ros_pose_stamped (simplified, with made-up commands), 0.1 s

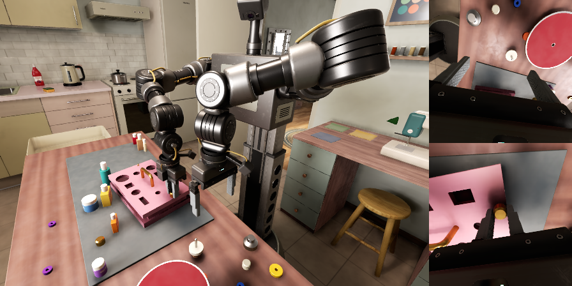R 497 41 926, 0 0 -100, -10 99 0, 24. L 499 270 1042, 0 0 -100, 100 0 0, 110. Base. Camera 788 589 1413, -60 -67 -43, -75 66 2
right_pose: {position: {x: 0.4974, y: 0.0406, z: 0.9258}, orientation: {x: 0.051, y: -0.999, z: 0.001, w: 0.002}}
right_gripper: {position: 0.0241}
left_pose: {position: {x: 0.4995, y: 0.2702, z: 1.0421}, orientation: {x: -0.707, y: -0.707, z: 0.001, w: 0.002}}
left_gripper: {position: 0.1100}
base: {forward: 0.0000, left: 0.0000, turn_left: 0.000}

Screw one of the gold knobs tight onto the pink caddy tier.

right_pose: {position: {x: 0.4974, y: 0.0406, z: 0.9247}, orientation: {x: 0.041, y: -0.999, z: 0.002, w: 0.002}}
right_gripper: {position: 0.0340}
left_pose: {position: {x: 0.4998, y: 0.2701, z: 1.0420}, orientation: {x: -0.707, y: -0.707, z: 0.001, w: 0.002}}
